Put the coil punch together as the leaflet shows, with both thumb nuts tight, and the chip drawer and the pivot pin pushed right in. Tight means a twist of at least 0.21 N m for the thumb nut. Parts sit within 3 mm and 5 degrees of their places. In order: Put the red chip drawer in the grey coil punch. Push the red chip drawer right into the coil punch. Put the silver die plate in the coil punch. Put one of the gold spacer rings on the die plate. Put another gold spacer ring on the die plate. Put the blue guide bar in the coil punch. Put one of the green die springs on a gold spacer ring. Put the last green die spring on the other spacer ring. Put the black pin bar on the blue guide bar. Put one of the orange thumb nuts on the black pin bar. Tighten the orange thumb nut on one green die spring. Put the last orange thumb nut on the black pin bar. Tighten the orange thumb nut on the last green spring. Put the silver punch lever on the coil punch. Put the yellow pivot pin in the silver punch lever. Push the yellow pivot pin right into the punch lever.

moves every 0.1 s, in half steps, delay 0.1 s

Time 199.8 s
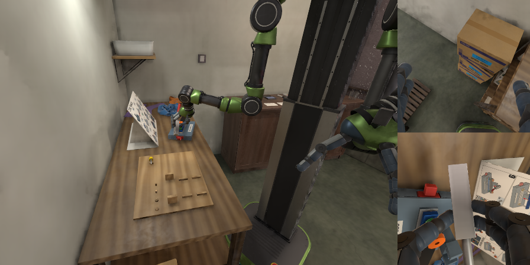C527 R469620507446581521416450478017t500482644i512516646m488516646e567572469 L569560312453577457432500573126t500575645i512426647m488426647e640572382

R503494500425610525500
R503494500427610527500
R503494500427608527500
R504496499430606527500
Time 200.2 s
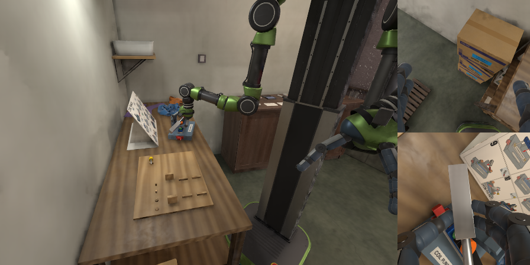C527 R469620507446582521433443547017t500482644i512516646m488516646e566572470 L569560313453577457432500573126t500575645i512426647m488426647e640572382

R506496500435596524500
R506492503444582521500
R507478521456560513500
R509464545468542508500
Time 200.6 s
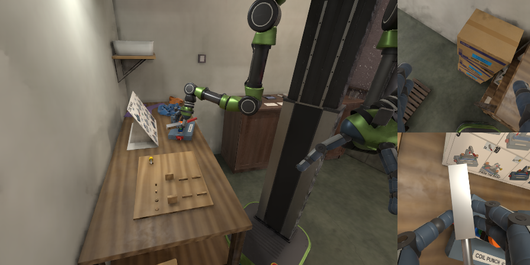C527 R469619508447582520471460587017t500482644i512516646m488516646e568572469 L569560312453577457432500573126t500575645i512426647m488426647e640572382

R511450578472532500500
R514444606472528498500
R516446627469530498500t500526488
R518456637466532498500
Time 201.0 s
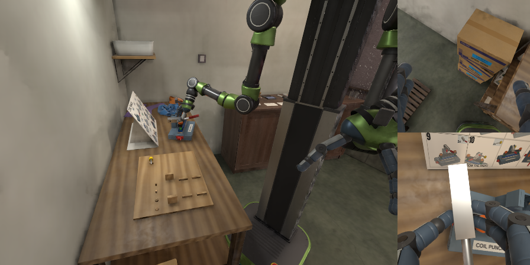C527 R471612522450585516486474596017t500482644i512516646m488516646e561572475 L569560312453577457432500573126t500575645i512426647m488426647e640572382

R518472640465532496500
R518486637466532495500
R518500620470528496500
R516508599476524496500
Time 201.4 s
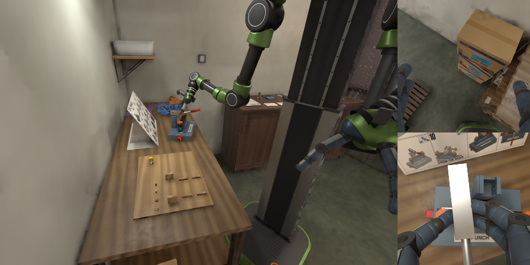C527 R473610543454588507503493600017t500481644i512516646m488516646e552569489 L569560313453577457432500573126t500575645i512426647m488426647e640572381

R512508562484516499500
R509502534
hold
hold
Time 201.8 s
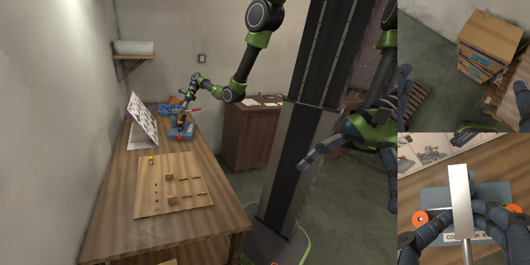C527 R474612551455589504509500600017t500481644i512516646m488516646e550567495 L569560313453577457432500573126t500575645i512426647m488426647e640572381

hold
R503496500
R503496500501500499500
R501500499504502499500
R501504499510502496500
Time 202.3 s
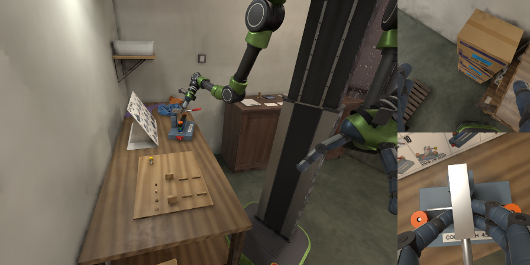C527 R474612551455589505510499600017t500481644i512516646m488516646e550567495 L569560313453577457432500573126t500575645i512426647m488426647e640572381

R501508496513504496500
R501510496515504496500
R501510496515504496500
R501510499515504496500
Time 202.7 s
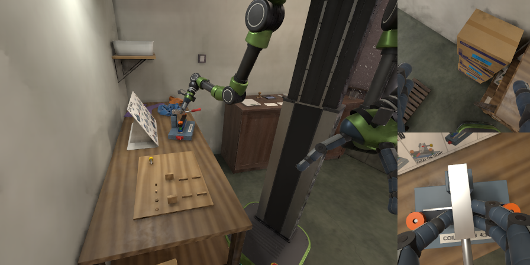C527 R473614551457590512512493599017t500481644i512516646m488516646e551568492 L569560313453577457432500573126t500575645i512426647m488426647e640572381

R501510499510504496500
R501508499
R503504500
R504502499
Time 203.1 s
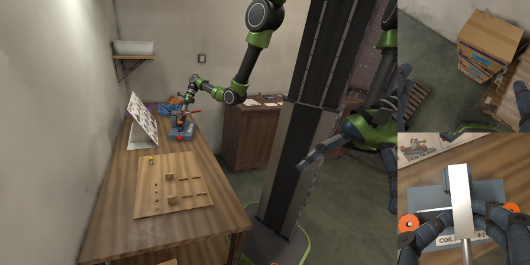C527 R473616550460590517513487598017t500481644i512516646m488516646e551568490 L569560313453577457432500573126t500575645i512426647m488426647e640572381

R504500496
R504500493
R503500494493500502500
R504502499484500502500
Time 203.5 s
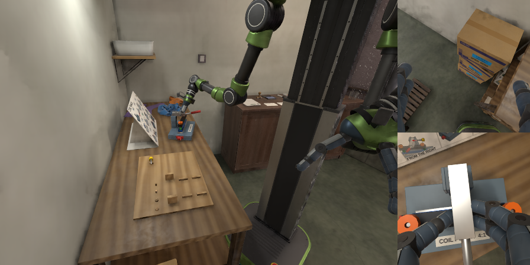C527 R473617550460590517513487598017t500481644i512516646m488516646e551568490 L569560313453577457432500573126t500575645i512426647m488426647e640572381

R504506504479500502500
R504508507476500502500
R503510506479498502500
R504512504483498503500
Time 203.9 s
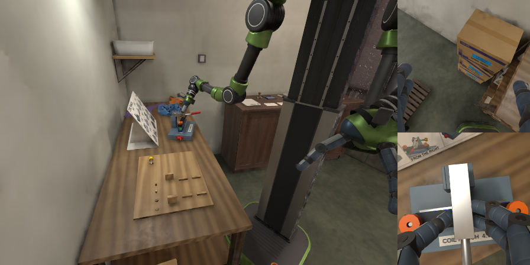C527 R473619550459591508514498599017t500481644i512516645m488516646e549567495 L569560313453577457432500573126t500575645i512426647m488426647e640572381

R503514503
R501516501493500502500
R499514501497500500500
R497512500
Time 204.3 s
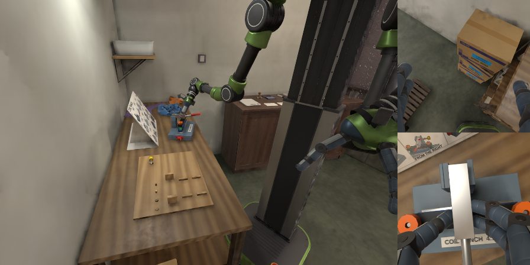C527 R473622551458591502513504599017t500481644i512516645m488516646e548566497 L569560313453577457432500573126t500575645i512426647m488426647e640572381

R494508500
R494504500
hold
R497496500
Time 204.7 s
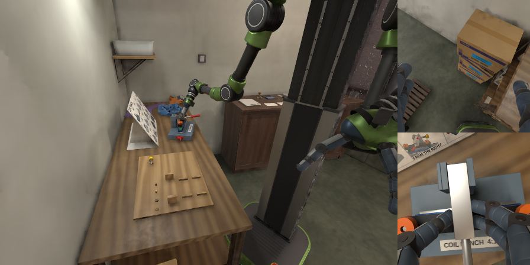C527 R472624551458591502513504599017t500481644i512515645m488516646e548565498 L569560313453577457432500573126t500575645i512426647m488426647e640572381

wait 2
R496498499t500520492i500482492m500481492
Rt500507498i500494498m500493498
Rt500499500i500501500m500501500
R497498500t500498500i500502500m500502500
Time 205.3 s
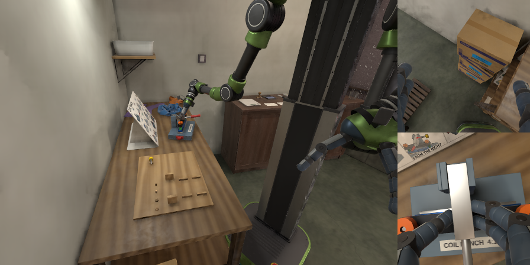C527 R472624551458591502513504599020t500480644i512517645m488517646e548565498 L569560313453577457432500573126t500575645i512426647m488426647e640572381

Rt500497500i500503500m500503500
Rt500496500i500504500m500503500
Rm500503500
Rt500498500i500504500m500504500
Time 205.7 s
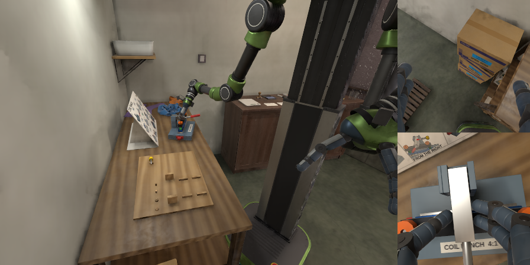C527 R471624551458591502513504599028t500476645i512520645m488521646e547565498 L569560313453577457432500573126t500575645i512426647m488426647e640572381

Ri500504501m500504500
Rt500499501
Rt500498501i500503501m500502500
hold
Rm500501500
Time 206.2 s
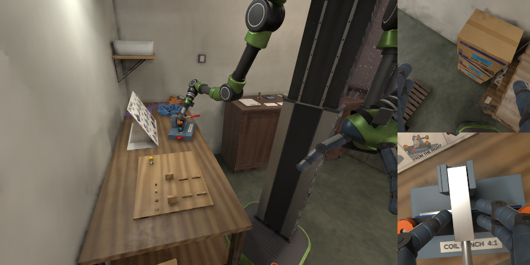C527 R472624551458591502513504599034t500474645i512525647m488525646e547565498 L569560313453577457432500573126t500575645i512426647m488426647e640572381

hold
R503494500
R503470500
R500446494500502500500
R490436468497512497500
R478442434493522493500
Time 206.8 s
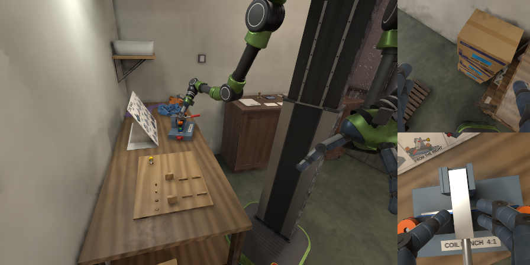C527 R471619551458591502514504599034t500474645i512525647m488525647e548565497 L569560313453577457432500573126t500575645i512426647m488426647e640572381

R466462403491534489500
R457480383490540487500
R453494373488546486500
R451502369488546486500
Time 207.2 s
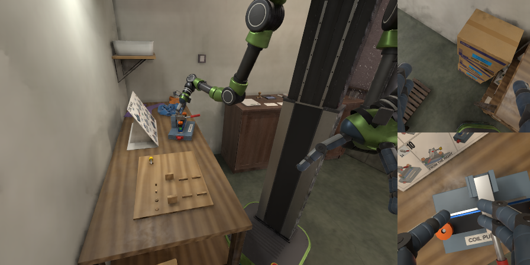C527 R466614537465593505531507595034t500474645i512525647m488525647e550569487 L569560313453577456432500573126t500575645i512426647m488426647e640572381

R451508369487548487500
R453514371487546487500
R453516371487548487500
R453520371488546486500
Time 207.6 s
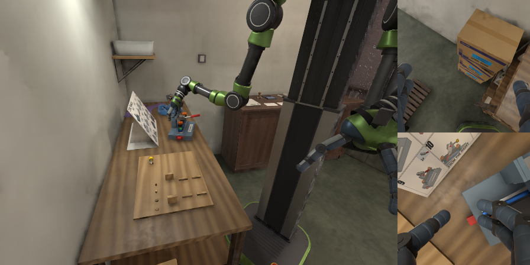C527 R458616517474596507555509583034t500474645i512525647m488525647e553571478 L569560312453577457432500573126t500575645i512426647m488426647e640572381

R451522369488548486500
R451526369488546486500
R451530369487548487500
R451534369487546487500
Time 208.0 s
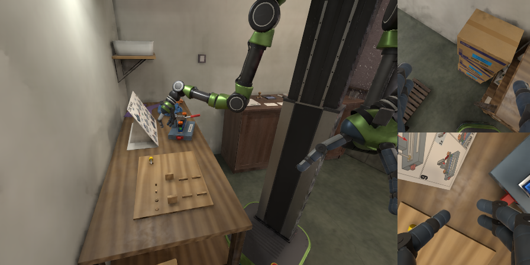C527 R450620497484599507575507566034t500474645i512525647m488525647e553571474 L569560312453577457432500573126t500575645i512426647m488426647e640572382

R450536371487548487500
R450540371487546487500
R451542372487546487500
R453544376489544489500
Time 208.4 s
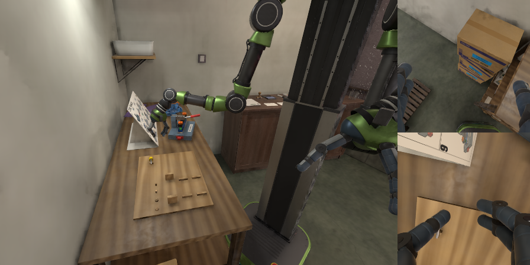C527 R442626477494600503589504545034t500474645i512525647m488525647e546570471 L569560312453577457432500573126t500575645i512426647m488426647e640572382

R460542392490540487500
R467538410491532492500
R479524441494522494500
hold
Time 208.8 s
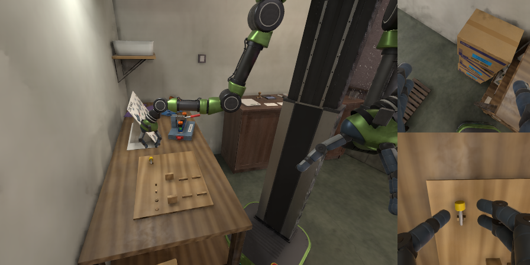C527 R436633460500600499597500525034t500474645i512525647m488525647e538567467 L569560312453577457432500573126t500575645i512426647m488426647e640572382

hold
hold
hold
hold
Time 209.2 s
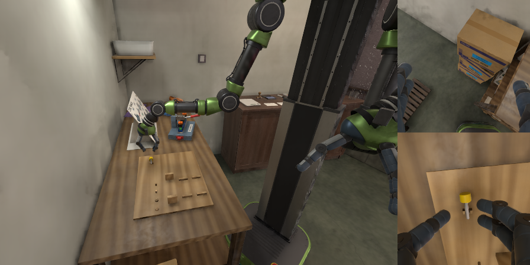C527 R435634457501600498598500522034t500474645i512525647m488525647e538567467 L569560312453577457432500573126t500575645i512426647m488426647e640572382

R504526501500498500500
R506550503501496501500
R507566504
R506566503500496503500
